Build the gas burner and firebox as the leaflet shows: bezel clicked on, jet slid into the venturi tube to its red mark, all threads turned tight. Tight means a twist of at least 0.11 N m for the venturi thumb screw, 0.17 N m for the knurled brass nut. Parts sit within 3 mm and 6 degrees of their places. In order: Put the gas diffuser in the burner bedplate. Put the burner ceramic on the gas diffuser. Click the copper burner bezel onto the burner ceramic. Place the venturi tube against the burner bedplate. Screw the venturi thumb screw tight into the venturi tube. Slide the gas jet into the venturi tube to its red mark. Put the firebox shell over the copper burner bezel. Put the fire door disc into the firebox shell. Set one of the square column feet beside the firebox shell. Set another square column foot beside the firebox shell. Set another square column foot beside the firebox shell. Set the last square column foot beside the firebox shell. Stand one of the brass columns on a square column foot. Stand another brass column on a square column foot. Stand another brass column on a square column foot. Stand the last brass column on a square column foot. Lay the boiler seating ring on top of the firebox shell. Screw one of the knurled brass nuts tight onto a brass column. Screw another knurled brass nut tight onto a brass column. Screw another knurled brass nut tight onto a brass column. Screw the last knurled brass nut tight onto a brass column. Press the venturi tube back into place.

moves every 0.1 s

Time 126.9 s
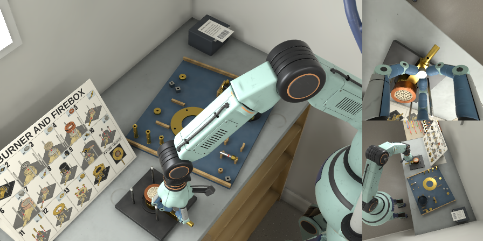C551 R496792405501600499445500417017t500482632i513508632m486508632e558672422

R500500500500523500500t500507496i492495494m508495495
R500500500500544500500t500505498i494496496m505497497
R500500500500551500500t500505497i494496496m505497497
R500499500500553500500t500506497i493495495m506496496
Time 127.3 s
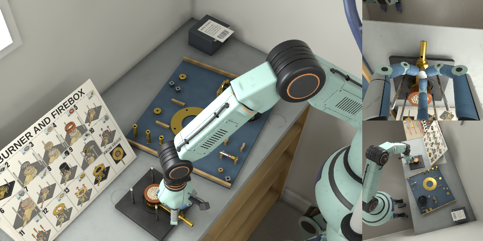C551 R496792405501600500406500467015t500483632i512508631m487508631e558672422

R500499500500554500500t500507496i492495494m507495495
R500500500500550500500t500505497i493496496m506496496
R500500499500529500500t500502499i498499499m502499499
R500499499500504500500t500499500i501500500m499501500
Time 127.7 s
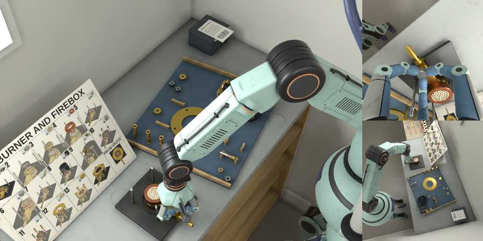C551 R496792405501600500402501522015t500483632i512508632m487508631e558672422

R500500499500477500500t500498500i501500500
R500500499500457500500
R501500500500449500500
R501500500500446500500
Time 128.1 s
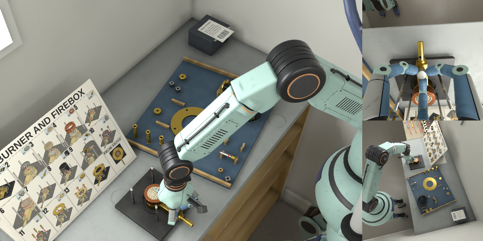C551 R496792405501600500409500459019t500481632i513508632m485509632e558672422

R500500500500447500500
R500500500500450500500t500501501i501500501m499500501
R500500500500471500500t500503499i497497498m503497499
R500500500500497500500t500507497i492495495m507495496
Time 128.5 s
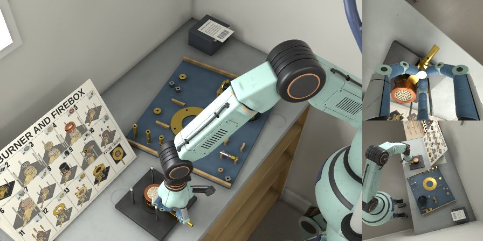C551 R496792405501600499444500417018t500482633i514508632m485509632e558672422

R499500500500523500500t500507496i491495494m508495495
R500500500500543500500t500505497i494497496m505497496
R500500500500551500500i494497496m505496496
R500499500500552500500t500506496i493496495m506496495
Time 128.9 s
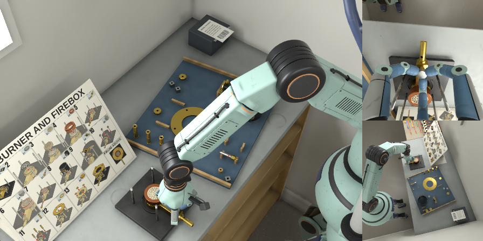C551 R496792405501600500406500466015t500483632i512507631m487508631e558672422

R500499500500554500500i492495494m508495494
R500500500500550500500t500505497i494496496m506496496
R500499500500530500500t500502499i498499499m502498499
R500499500500504500500t500499500i501501500m499500500
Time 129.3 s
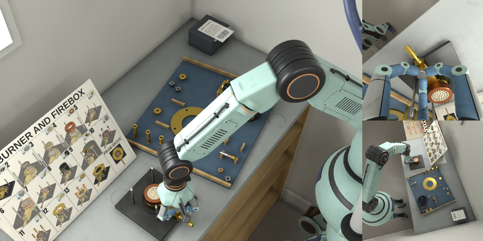C551 R496792405501600500402501521016t500483632i512508632m486509632e558672422

R500500500500477500500t500498500
R501500500500456500500t500499500
R501500500500449500500
R500500500500448500500
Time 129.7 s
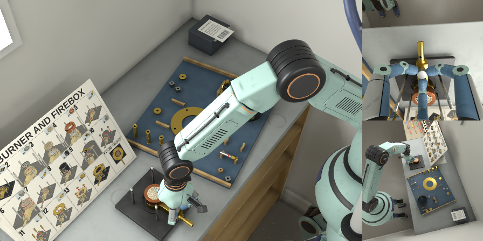C551 R496792405501600500409500459019t500481632i513509632m485509632e558672422

R500500500500447500500t500501500m501501500
R500500500500449500500i501500501m499501501
R500500500500470500500t500504499i497497499m503498499
R500500500500497500500t500506497i493495496m507495496
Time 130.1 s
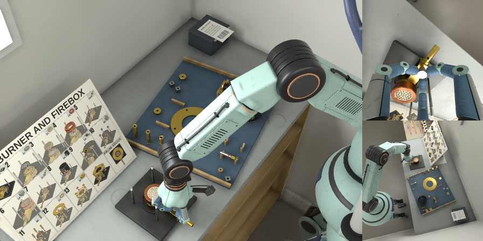C551 R496792405501600499445500417017t500483632i513508632m486509632e558672423

R500500500500523500500t500507496i491494494m508495495
R500500500500543500500t500505497i494496495m505497496
R500500500500551500500i493496495m505496496
R500499500500553500500t500505497i492496495m506496496
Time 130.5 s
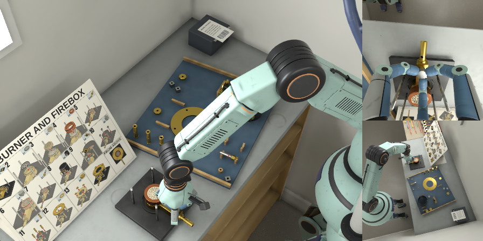C551 R496792405501600500406500466015t500483632i512508631m487508631e558672422

R500499500500554500500t500506496i491495494m507495495
R500499500500550500500t500507496m508495495
R500499500500531500500
R500499499500511500500
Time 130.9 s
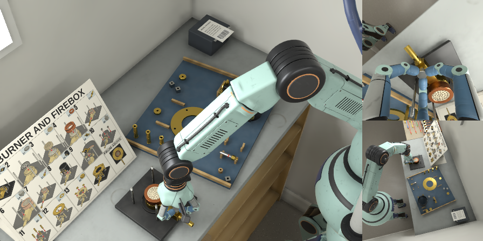C551 R496792405501600500403501523015t500484632i512508631m487508631e558672422

Rt500505497i493496495m506495496
Rt500504497m505496496
R500500499500499500500t500504498i495497496m504497497
R500500499500497500500t500501499i498499499m502499499
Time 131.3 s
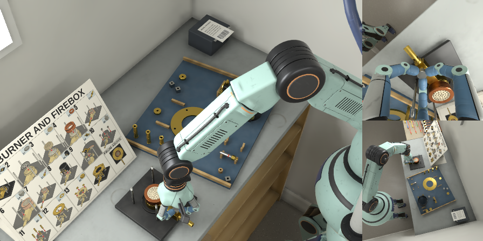C551 R496792405501600500403501524016t500483632i512508631m486508631e558672422

R500499500500493500500t500499500i501500500m500501500
R500499500500475500500t500499500i501501500m499501500
R500500500500457500500i501500500
R500500500500449500500
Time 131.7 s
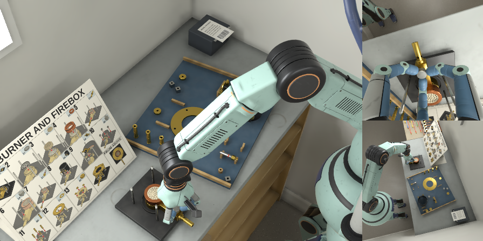C551 R496792405501600500402501478019t500482632i513509632m485509632e558672422

R500500500500447500500
R500500500500447500500
R500500500500449500500i501500501m499500501
R500500500500470500500t500503499i497497498m503498499
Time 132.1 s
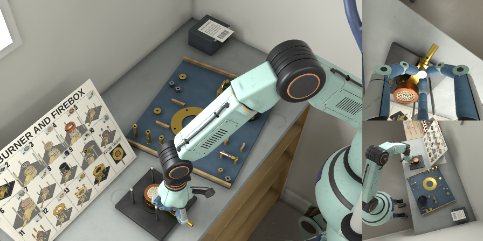C551 R496792405501600499443500418019t500482632i514509632m485509632e558672422

R500500500500496500500t500507497i493495495m507495496
R500500500500523500500t500507496i491494494m508495495
R500500500500543500500t500505497i494496496m505497497
R500500500500551500500i494496496
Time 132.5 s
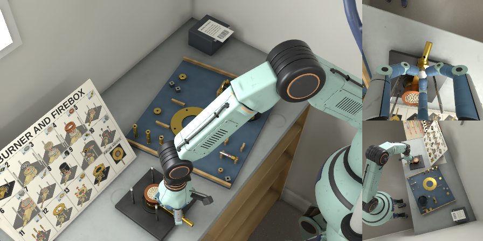C551 R496792405501600500420500439015t500483632i513508631m487508631e558672422

R500500500500553500500t500506497i493496495m506496496
R500500500500553500500t500507496i492495494m507495495
R500500499500550500500t500505497i493496496m505496496
R500500499500530500500t500502499i498498499m502499499
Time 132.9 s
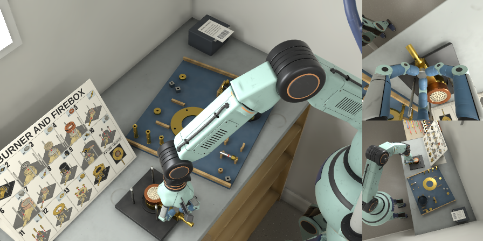C551 R496792405501600500401501515015t500484632i512508631m487508631e558672422

R500500499500504500500t500499500i501500500m499501500
R500500499500477500500t500498500
R500500500500457500500t500499500i501500500
R500500500500448500500
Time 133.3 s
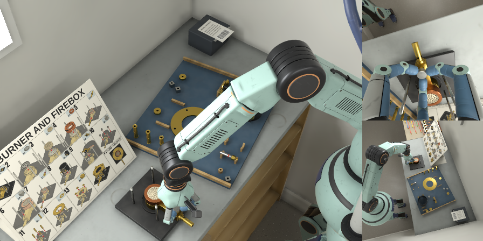C551 R496792405501600500402500478019t500482632i514508632m485509632e558672422

R500500500500447500500
R500500500500447500500
R500500500500450500500i501500501m499499501
R500500500500470500500t500504499i497498498m502497499
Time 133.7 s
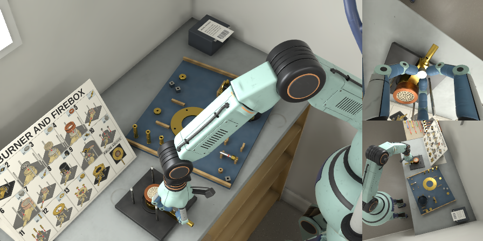C551 R496792405501600499443500418019t500482632i514508632m485509632e558672422

R500500500500497500500t500507497i493495495m507495496
R500500500500523500500t500507496i491495494m508495495
R500500500500543500500
R500499500500551500500t500506496
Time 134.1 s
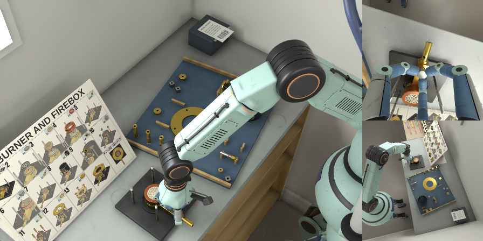C551 R496792405501600499420500440015t500484632i512508631m487508631e558672422

R500499500500552500500t500507496i492495494m508495494
R500499500500554500500
R500499500500550500500t500505497i494496496m506496496
R500499499500530500500t500502499i498499499m502499499
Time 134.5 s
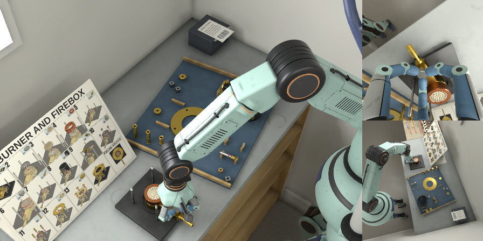C551 R496792405501600500402501520015t500484632i512508631m487508631e558672422

R500499499500503500500t500499500i501501500m499500500
R500499500500477500500t500499500m499500500
R500500500500457500500
R500500500500449500500
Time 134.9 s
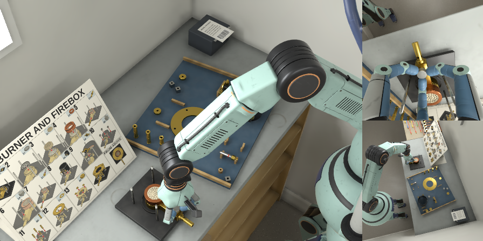C551 R496792405501600500402500478018t500482632i513509631m485508632e558672422

R500500500500447500500
R500500500500447500500t500500499
R500500500500451500500t500501500i502500501m500501501
R500500500500471500500t500504499i497497499m503498499
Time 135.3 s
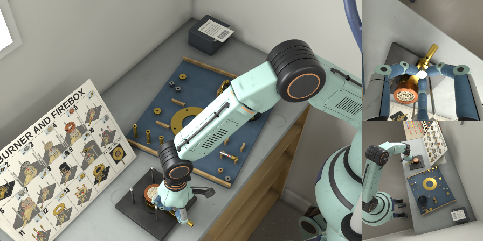C551 R496792405501600499443500418019t500482632i514509632m485509632e558672423

R500500500500496500500t500507497i493495496m507496496
R500500500500523500500t500507496i492495494m508495494
R499500500500543500500i493496495
R499500500500551500500i492496495m507495495
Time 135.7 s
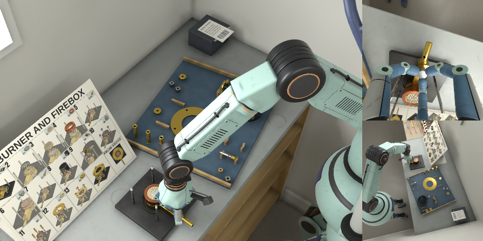C551 R496792405501600500414500448015t500484632i513507631m487508631e558672423

R500500500500553500500t500507496i491495495m508495495
R500500499500553500500
R500500499500550500500
R500500500500531500500
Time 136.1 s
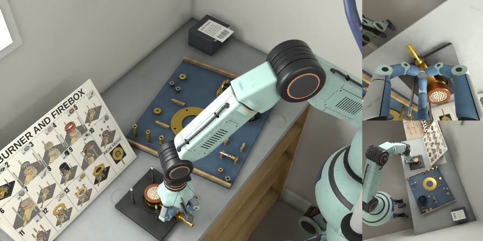C551 R496792405500600500402500520015t500484632i512507631m486508631e558672422

R500500500500511500500
hold
R500500499500500500500
hold
Rt500505497i494497496m506496496
R500500500500498500500t500502499i498499499m502498499
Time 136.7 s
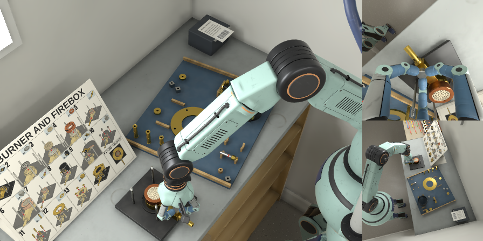C551 R496792405500600500403501524015t500484632i512508631m486508631e558672422

R500500500500493500500t500499500i501500500m499500500
R500500499500475500500t500498500i501500500m499501500
R500500499500457500500i501500500
R500500500500449500500
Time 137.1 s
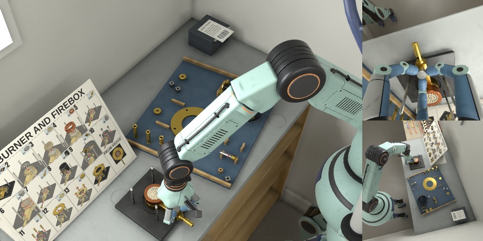C551 R496792405500600499402500478019t500482632i514508632m485509632e558672422

R500500500500447500500
R500500500501446500500
R500500500501449500500i501500501m500500501
R500500500500471500500t500503498i497498498m503498498
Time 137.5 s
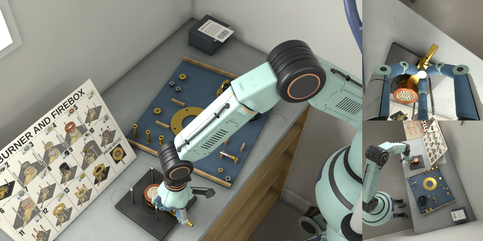C551 R496792405501600500443500418019t500481632i514508632m485509632e558672422

R500500500500496500500t500507497i493496495m507495495
R500500500500524500500t500507497i491495495m508495495
R500500500500543500500t500505498i494496496m505497497
R500499500500550500500
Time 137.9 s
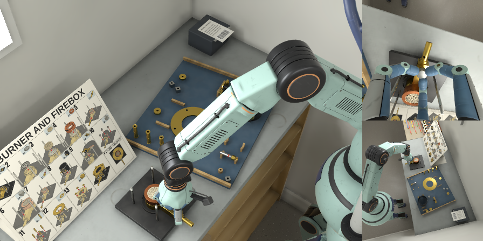C551 R496792405501600500415500448015t500483632i513507631m487508631e558672422

R500499500500553500500t500505497i493496495m506496496
R500500500500554500500t500506496i492495494m507495495
R500500500500550500500t500507496
R500499500500531500500
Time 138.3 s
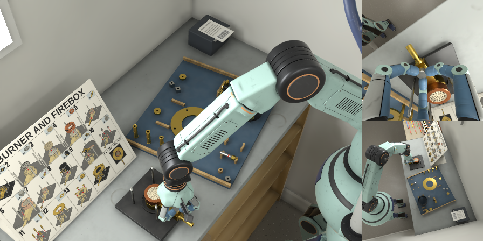C551 R496792405501600500402501520015t500484631i512507631m487509631e558672422

R500499500500511500500
Rt500505497i493496496m506495496
Rt500504498i495497497m504496497
Rt500503498i496498498m503497498
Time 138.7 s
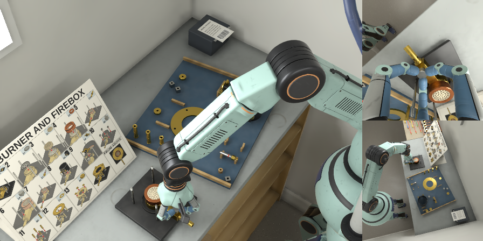C551 R496792405501600500403501524015t500484632i513507631m487508631e558672422

R500500499500498500500t500501499i498499499m501499499
R500500499500493500500t500499500i501500500m499501500
R500500500500475500500
R501500500500457500500
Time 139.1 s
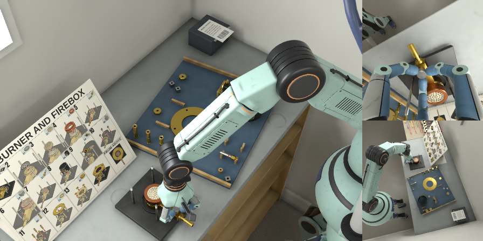C551 R496792405501600500400501497018t500482632i514508632m485509632e558672422

R500500500500450500500
R500500500500448500500i500500499
R500500500500446500500
R500500500500449500500i501500501m499499501
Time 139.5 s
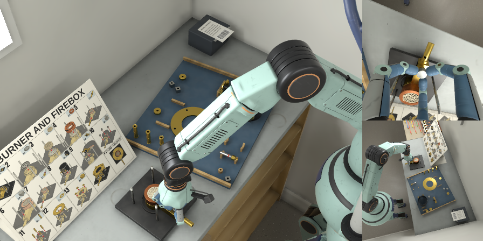C551 R496792405501600500432500427019t500482632i514508631m485510631e558672422

R500500500500470500500t500503499i497498499m503498499
R500500500500496500500t500506497i493496496m507495496
R499500500500523500500t500507497i491495495m508495495
R499500500500543500500
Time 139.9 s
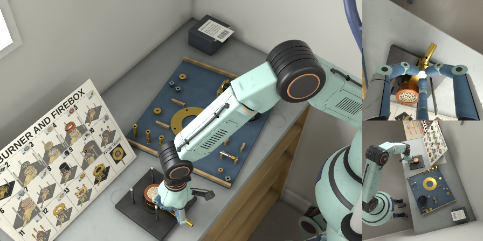C551 R496792405501600500433500426015t500483632i513507631m487508631e558672422

R500500500500551500500t500505497i494497496m505497496
R500500500500553500500t500506497i493496495m506496496
R500500500500553500500t500507496i492495494m507495495
R500499500500551500500
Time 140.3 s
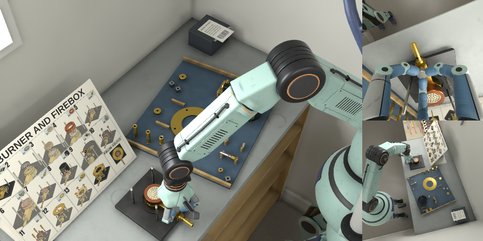C551 R496792405501600500400501505015t500484632i512507631m487508631e558672422

R500499500500532500500
R500500500500511500500
Rt500505497i493496496m506496496
Rt500504498i495497497m504496497
R500499499500500500500
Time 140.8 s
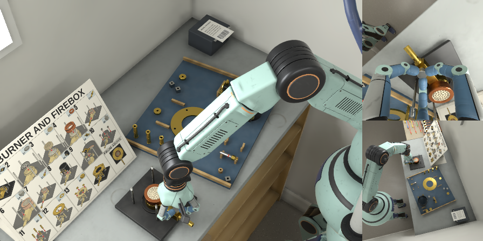C551 R496792405501600500403501524015t500484632i512507631m487508631e558672422

hold
R500500500t500502498i497498498m503498498
Rt500500499i500499500m501500500
Rt500498500i502501500m499501500
hold
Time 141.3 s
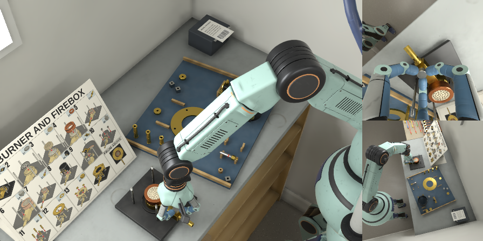C551 R496792405501600500403501524018t500482632i514508632m485509632e558672422

R500500500500499500500
R500500500500497500500
R500500500500485500500
R500500500500465500500
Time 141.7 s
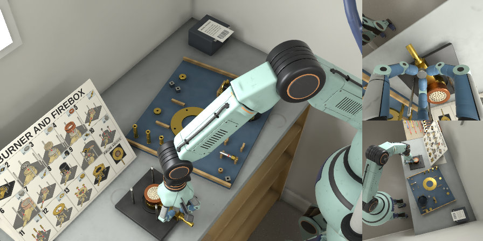C551 R496792405501600500400501506019t500481632i514508632m485509632e558672422

R500500500500452500500
R500500500500448500500
R500500500500448500500
R500500500500447500500
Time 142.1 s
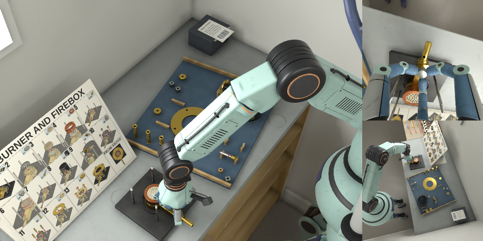C551 R496792405501600500426500433020t500481632i514508632m485509632e558672422

R500500500500458500500t500505501i497498501m503498501
R500500500500480500500
Rt500500501i501500501m503498501
Rt500503497i496497497m504498497
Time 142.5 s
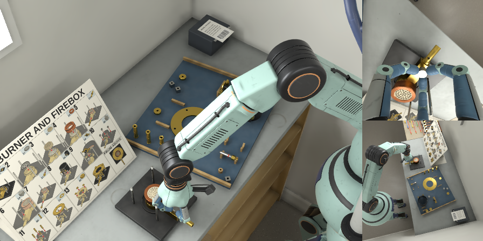C551 R496791405500600500447500415017t500483634i514509633m487508633e558672423

Rt500510493i488492490m512493490
Rt500513491i484490487m514491487
Ri486491489m513492489
Rm513492490
Rt500511493
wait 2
R500499500500509500500
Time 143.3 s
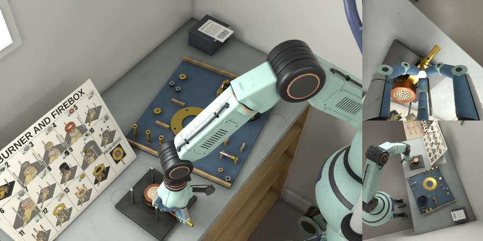C551 R496792405501600500447500415015t500484632i513508632m488508632e558672422

R500499500500517500500
R500499500500520500500
R500499500500521500500
R500499500500521500500
